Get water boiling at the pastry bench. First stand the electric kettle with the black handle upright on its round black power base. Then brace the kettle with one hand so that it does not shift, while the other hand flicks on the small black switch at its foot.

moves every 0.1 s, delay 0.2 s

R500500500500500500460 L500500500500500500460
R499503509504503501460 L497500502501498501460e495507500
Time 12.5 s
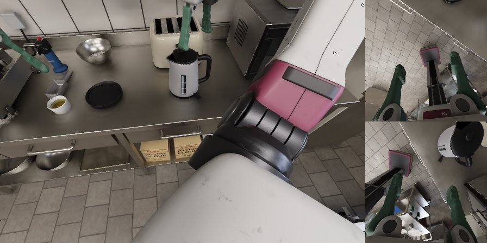C556 R510558359500600500561500579100e563506326 L413557313500600500561500579100e430516257

R497507523509507502460 L493501505503495502460e492513499
R497514539515511502500e504530519 L487503509506492503500e487520499
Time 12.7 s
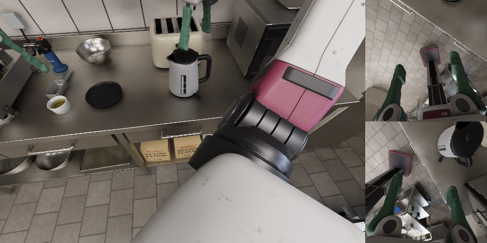C556 R510558360500600501561499579100e563506326 L413557313500600500560500580100e430516257

R498521552521515502460e503537523 L481505513509489505460
R500526555523516502460e502535519 L479507519512489507460
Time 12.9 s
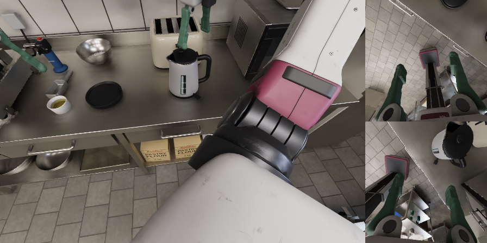C556 R510562369499599513568492573086e564514331 L410557315497600505555497583089e427522257

R504528552523515502466 L480508524514491508460
R504528548523513505500 L484510528516495508460
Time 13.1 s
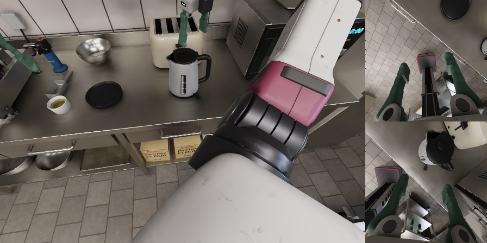C557 R510567380500596529577482561069e564522334 L405559318491599513548493588071e424526257

R505527545522511508500e506523504 L489512532517498507460
R506522542519509510500 L494511531517500503460
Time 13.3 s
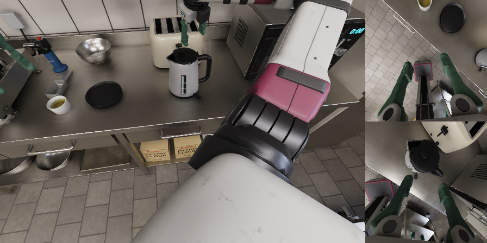C557 R511574391501590544583475550051e565528336 L402561324484596524544485588053e423531257

R507514536515508511500e506504498 L497509526515501500460
R504506522509504507500e502486496 L498508521513501498465
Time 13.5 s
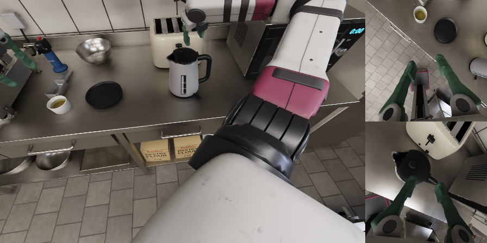C556 R512577398499585553587474542044e566530337 L400563330482593533545478587040e423534257

R500501506504501502500 L498506514510501498500
hold
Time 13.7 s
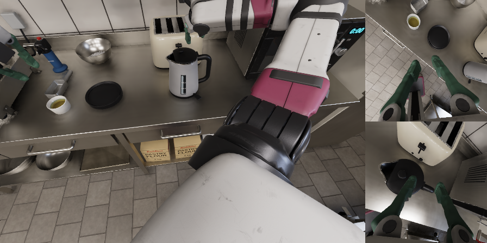C557 R514580405496579561591477535044e567530335 L399565336483588544545467583017e421539257

R499499499 L499500500
L501499500501500500500
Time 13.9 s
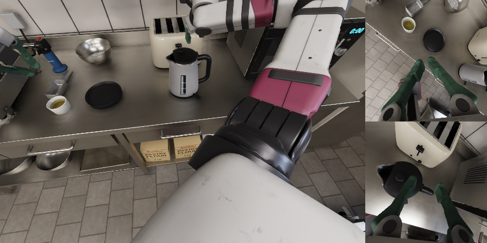C557 R514580406496578562591477535044e567530336 L399566338484586548545463581004e421541257

Re501502500
hold
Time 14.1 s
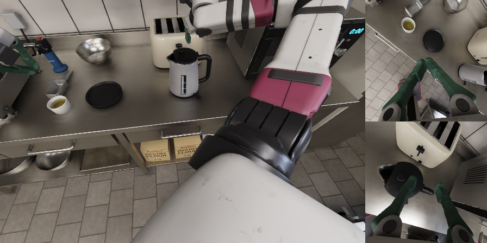C556 R514580406496578563591477535044e567529336 L399566338484586548545463581000e421541257

L500500500
R501504503502502503500 L499501501501500499500
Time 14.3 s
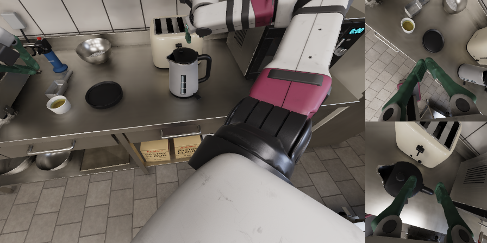C556 R514580406496578563591477535044e567529336 L400566338484586549545462581000e421541257

R503512510506505508500e511531501 L499502503504500498500
R508517514510507510500e513543500 L500503506507500497500
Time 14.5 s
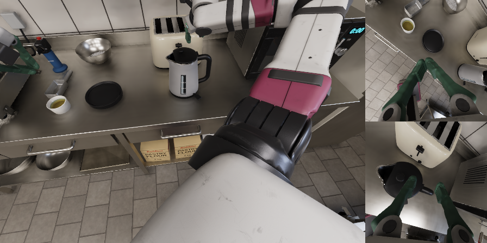C557 R514580406495578563591478534044e567530336 L400566338484586549545462581000e421541257

R512516512513508508500e512542497 L500505510509500496500
R516511507514509504500e511534494 L500506512510500495500
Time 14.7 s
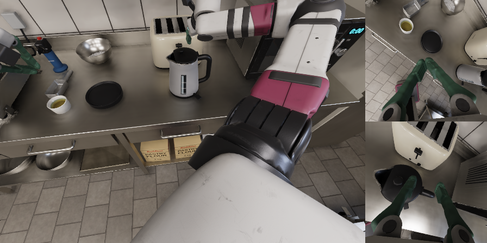C556 R515583409493574567594483529044e569536336 L400566339486584552544458579000e421543257

R518505501515509501500e511525492 L500506510511500495500
R522502496517508499500e512516490 L499505508511500495500
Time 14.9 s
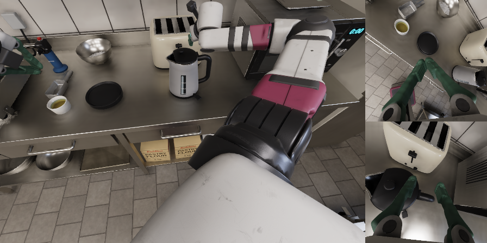C557 R519588411495564576597485519044e573548334 L399569342490580560542449575000e419548255

R525502492517507499500e515512488 L499504508511499495500
R525510486515504501500e518514483 L500503508510499496500
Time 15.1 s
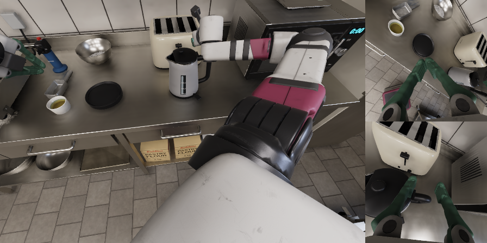C557 R524588411501554584598482510044e576552332 L399570344493575566540442571000e418552254

R523521478513500504500e523521475 L502503506508500497500
R517533477508495507500 L502502504505500498500
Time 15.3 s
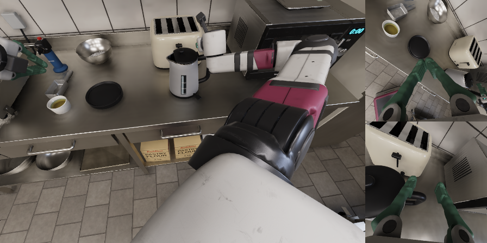C556 R529590408504544590598482505044e580554329 L399571346495570571537435566000e418555254

R511541482503491510500
R505541491500490510500
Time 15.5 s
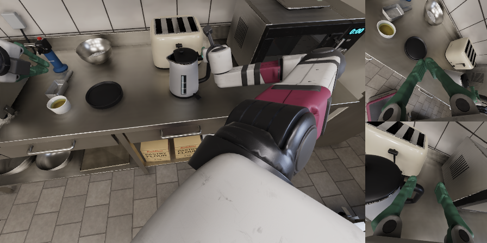C557 R533597403499538592599487507044e585561322 L400571347496567574536432564000e418557253

R502533499499492509500
R500521503499496506500
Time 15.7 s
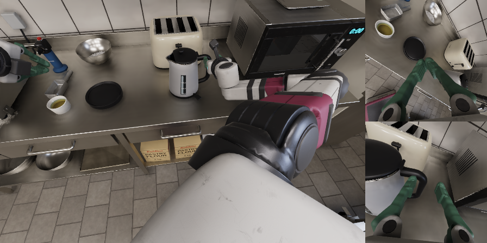C556 R534604400491538592599493512044e586565318 L400571347496567574536432563000e418557253

R500509502
hold
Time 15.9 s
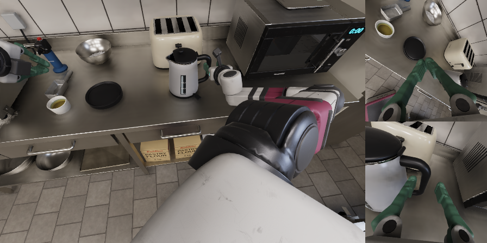C556 R535611401484537591598500517044e587574312 L399571347496567574536432563000e418557253

hold
hold
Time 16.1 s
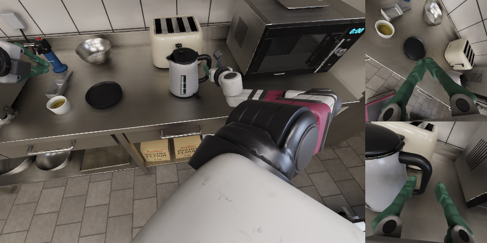C557 R535612401484537591598500517044e587575312 L399571347496567574536432564000e418557253

hold
R498503508
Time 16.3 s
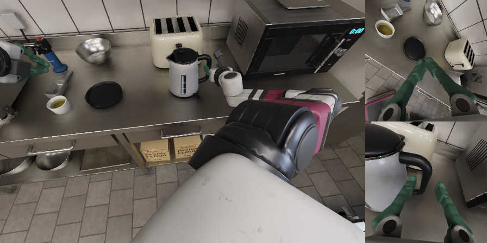C556 R535612401484537591598500517044e587574312 L399571347496567574536432564000e418557253

R497506516
R497507518
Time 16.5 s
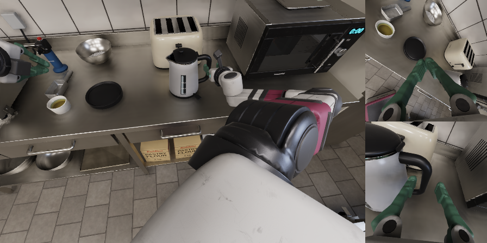C556 R535612401484537591598500518044e587574312 L399571347496567574536432564000e418557253

R496507517
R496506516
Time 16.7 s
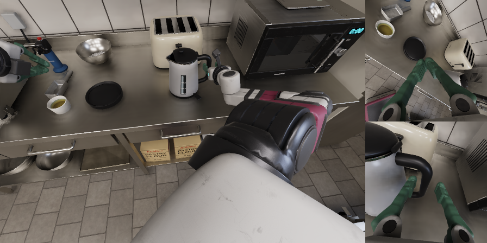C556 R534613405484537591598500517044e585578313 L399571347496567574536432564000e418557253

R497506515
R498505512
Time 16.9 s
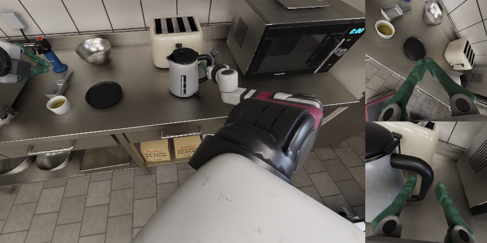C557 R533615410484538591598500517044e581583315 L399571347496567574536432564000e418557253

R498504509
R499502505
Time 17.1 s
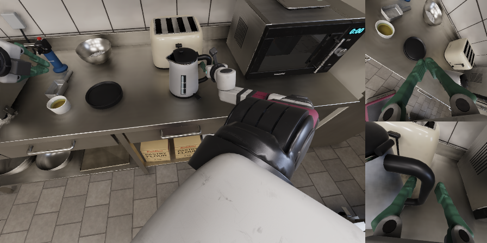C556 R533616413484537591598500517044e579584315 L399571347496567574536432564000e418557253

hold
hold
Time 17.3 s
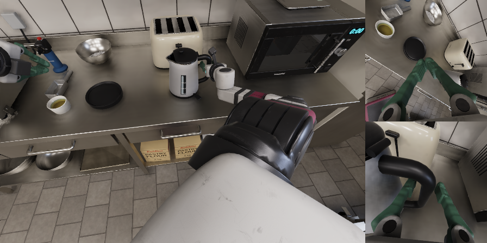C557 R532617414484538591598500517044e577586316 L400571347496567574536432564000e418557253

R500499499500500500460
R500500500500500500460
R500500500500500500460
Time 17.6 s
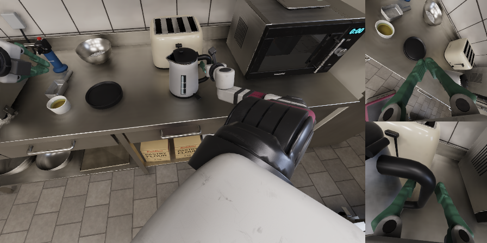C556 R532617414484538591598500517044e577586316 L400571347496567574536432564000e418557253

hold
hold
R500500500500500500462
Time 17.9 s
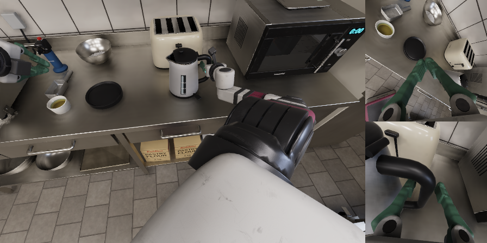C556 R532617415484538591598500517041e577586316 L400571347496567574536432564000e418557253

hold
hold
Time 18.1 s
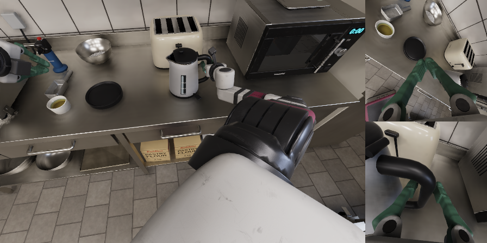C557 R532617414484538591598500517030e577586316 L400571347496567574536432564000e418557253

hold
hold
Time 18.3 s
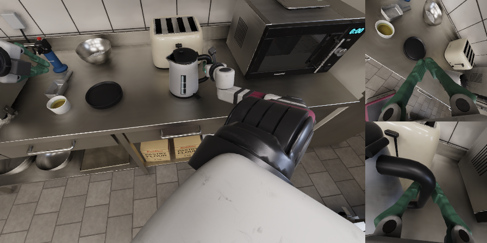C556 R532617415484538591598500517014e577586316 L399571347496567574536432564000e418557253

hold
hold
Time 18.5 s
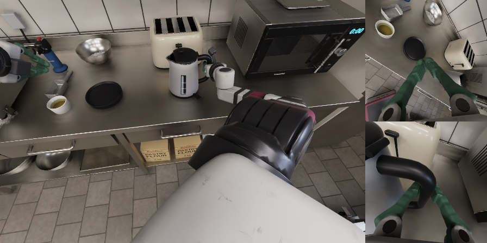C556 R532617415484538591598500517013e577586316 L399571347496567574536432564000e418557253

R501497500499503508500
R501494500497506515500
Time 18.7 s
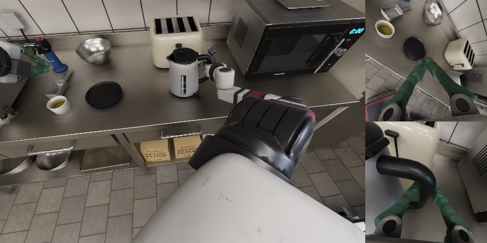C556 R532617415484538591598500517013e577586316 L399571347496567574536432564000e418557253

R499488499497507520500
R498480498497507520500
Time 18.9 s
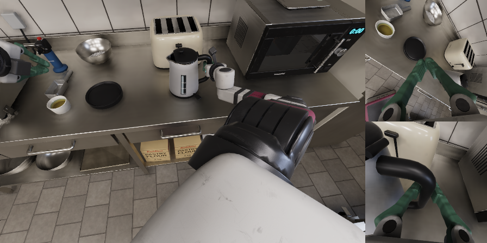C557 R533617414485538591599506514014e577586316 L400571347496567574536432564000e418557253

R499474497498505516500
R499473496499502511500
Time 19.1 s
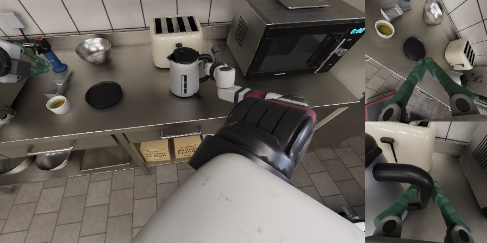C557 R533615414485538591598519509020e579583316 L400571347496567574536432564000e418557252

R497475496499501507500
R497480496
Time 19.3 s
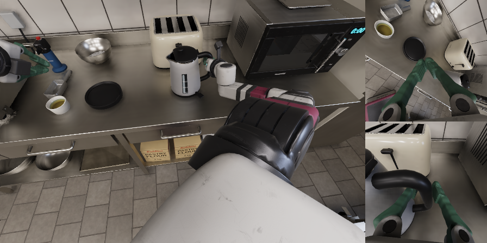C557 R533612414485538592597524505023e579580317 L399571347496567574536432564000e418557252

R498486496
R499492497
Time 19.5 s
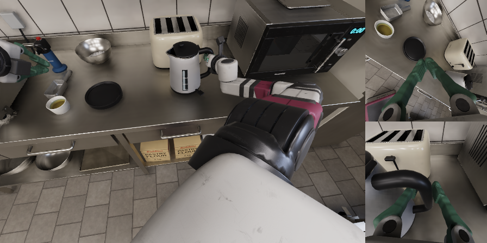C557 R533606414485537592596527504023e581573320 L399571347496567574536432564000e418557252

R499495498
R499496497499500506500
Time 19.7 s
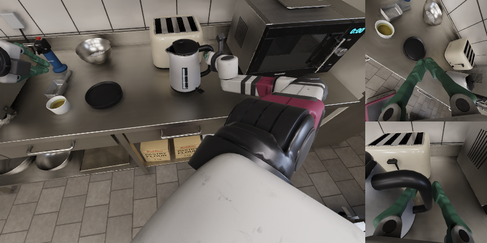C557 R533605414485537592596527505023e582572320 L399571347496567574536432564000e418557252

R498496497498500507500
R498495496498500507500
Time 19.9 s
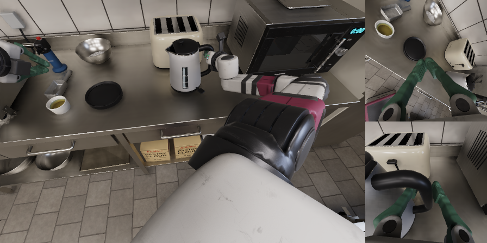C557 R533605414485537592596526504023e582571320 L399571347496567574536432564000e418557252

hold
R499496496499500506500
